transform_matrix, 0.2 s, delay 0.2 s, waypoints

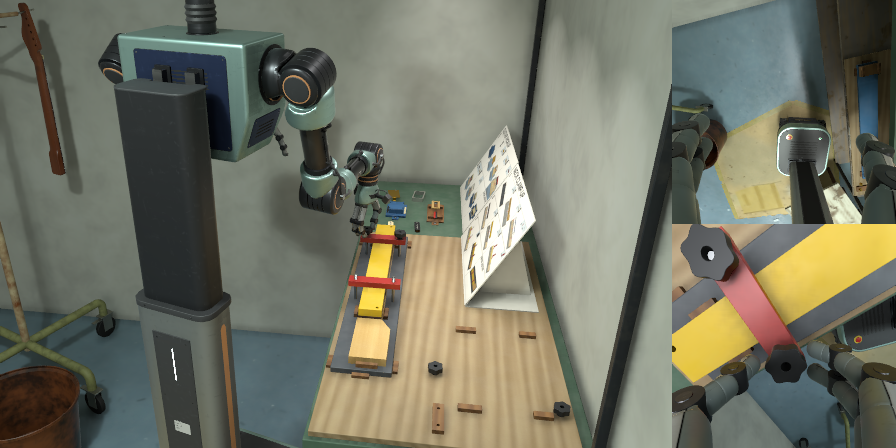R 505 -213 115, 0 0 -100, -97 24 0, 42, tips 0 -30 146, 12 28 147, -12 29 147. L 594 181 288, 0 0 -100, 0 -100 0, 126, tips 0 75 145, 12 -74 147, -12 -74 147. Base. Camera -1102 -833 936, 83 37 -42, 41 -91 0
right matrix: -0.244 -0.970 -0.002 0.505 -0.970 0.244 -0.001 -0.213 0.002 0.002 -1.000 0.115; gripper: 0.042; thumb: 0.000 -0.030 0.146; index: 0.012 0.028 0.147; middle: -0.012 0.029 0.147
left matrix: 1.000 -0.002 0.000 0.594 -0.002 -1.000 0.001 0.181 0.000 -0.001 -1.000 0.288; gripper: 0.126; thumb: 0.000 0.075 0.145; index: 0.012 -0.074 0.147; middle: -0.012 -0.074 0.147
base: 0.000 0.000 0.000

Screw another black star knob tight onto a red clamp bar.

right matrix: -0.244 -0.970 -0.001 0.505 -0.970 0.244 0.003 -0.214 -0.003 0.002 -1.000 0.115; gripper: 0.022; thumb: 0.000 -0.021 0.146; index: 0.012 0.020 0.147; middle: -0.012 0.018 0.147
left matrix: 1.000 -0.002 0.001 0.593 -0.002 -1.000 0.000 0.181 0.001 0.000 -1.000 0.288
base: 0.000 0.000 0.001
